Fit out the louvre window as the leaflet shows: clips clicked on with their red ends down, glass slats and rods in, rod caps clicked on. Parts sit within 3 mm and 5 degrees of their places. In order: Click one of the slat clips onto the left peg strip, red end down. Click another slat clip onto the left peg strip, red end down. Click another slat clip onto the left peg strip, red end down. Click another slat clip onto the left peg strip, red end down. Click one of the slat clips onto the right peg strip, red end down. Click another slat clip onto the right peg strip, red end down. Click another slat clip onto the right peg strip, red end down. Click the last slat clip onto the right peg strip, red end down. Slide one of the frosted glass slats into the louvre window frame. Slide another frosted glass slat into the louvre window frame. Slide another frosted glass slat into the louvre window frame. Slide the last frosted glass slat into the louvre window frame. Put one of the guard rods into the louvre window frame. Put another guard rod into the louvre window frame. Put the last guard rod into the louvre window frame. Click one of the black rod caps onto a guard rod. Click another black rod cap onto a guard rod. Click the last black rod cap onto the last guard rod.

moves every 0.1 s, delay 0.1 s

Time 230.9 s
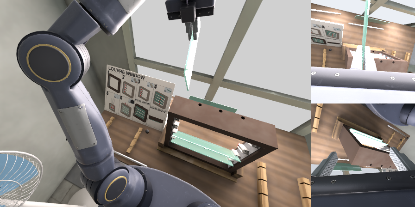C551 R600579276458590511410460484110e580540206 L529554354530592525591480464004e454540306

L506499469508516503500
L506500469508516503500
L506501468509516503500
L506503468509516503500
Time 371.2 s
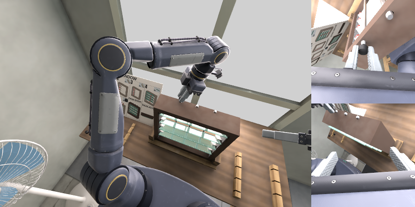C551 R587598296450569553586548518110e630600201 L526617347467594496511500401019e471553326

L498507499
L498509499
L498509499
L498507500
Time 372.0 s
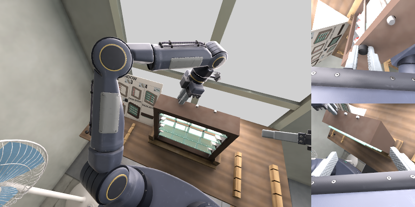C551 R587598296450569553586548518110e630600201 L526620347467594496511500401019e471554327

hold
hold
L498497500
L498500500500500500517
hold
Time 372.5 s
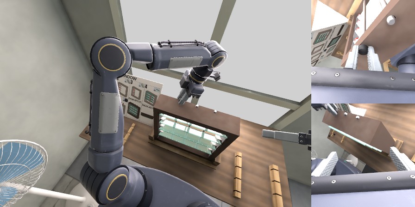C551 R587598296450569553586548518110e630600201 L526620347468595496511500401019e470553326

hold
hold
L499500499
hold
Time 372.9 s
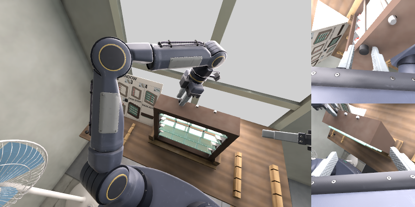C551 R587598296451569553586548518110e630600201 L526621347468595496511499401036e471554326

hold
hold
L501489499
L502477499501499500500
L498475495505494501500
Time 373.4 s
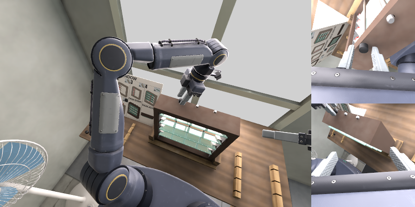C551 R587598296450569553586548518110e630600200 L527617347468595496511500401036e471553326

L492478491508489502500
L486481487511487503500e490488486
L481484484512487503500
L477486483513488503500
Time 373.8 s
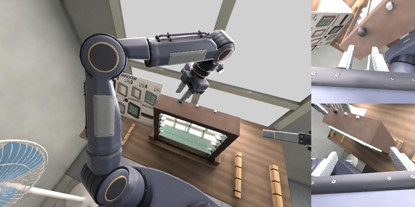C551 R587598296450569553586548518110e630600201 L523608343465593503527514405036e469549321

L474487481513488502506
L471488481514488502500
L469489481514488501500
L467490482514489500500
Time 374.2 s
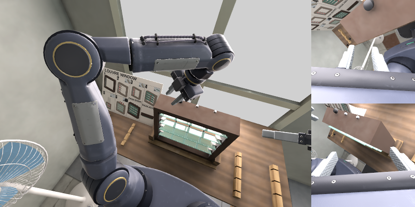C551 R587598296450569553586548518110e630600201 L512603335460590516543534416041e460542310

L465491483514489500500
L462492485513488499500
L460494488512488497500
L454496492512488495500
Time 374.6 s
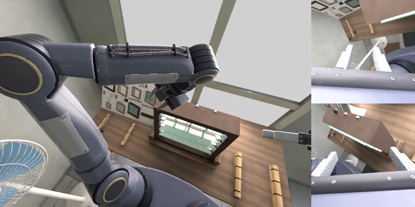C551 R587598296450569553586548518110e630600201 L499600329458587526555547431042e447537297

L451498496511488493500
L450501501509488491500
L451505507506488490500
L452508512504489490500
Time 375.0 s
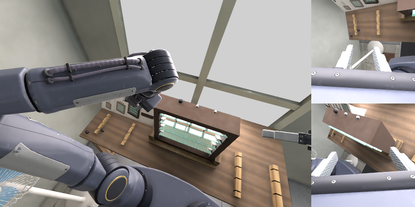C551 R587598296450569553586548518110e630600201 L476600328463587533573549453042e430538276

L453511515503489489500
L455514517502488489500
L456518518501487489500
L458521519500487489500
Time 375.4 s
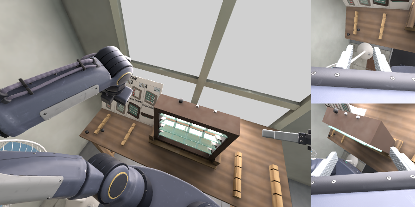C551 R587598296450569553586548518110e631600201 L455605335472591530588537470042e423542258

L459523519500487490500
L460525518500486491500
L462528517499485491500
L464530516499484492500
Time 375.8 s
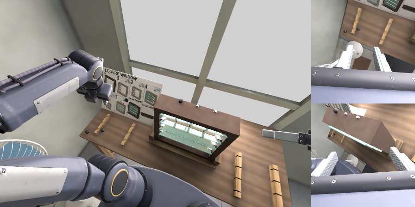C551 R587598296451569553586548518110e631600201 L438616343481595525597522489042e426541256

L466531514500483494500
L468533511500483495500
L471533509500483495500
L472534508500482496500
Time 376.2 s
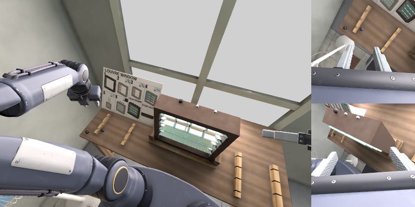C551 R587598296451569553586548518110e631600201 L423630349485597519598512514042e430538266

L473534507500483497500
L474535505500483498500
L476535504501482498500
L477537503501482498500
